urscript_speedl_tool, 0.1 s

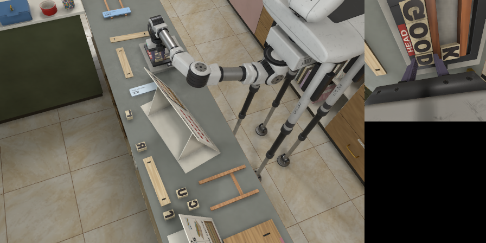R -84 1158 1144, 0 100 1, 93 -1 37, 41. Base. Camera 1212, 3 84 53, 100 -4 0

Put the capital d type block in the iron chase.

speedl(in_tool([0.004, 0.006, 0.015, 0.00, 0.00, 0.00]), a=5)
rq_move(173)
set_base([0.000, 0.000, 0.00])
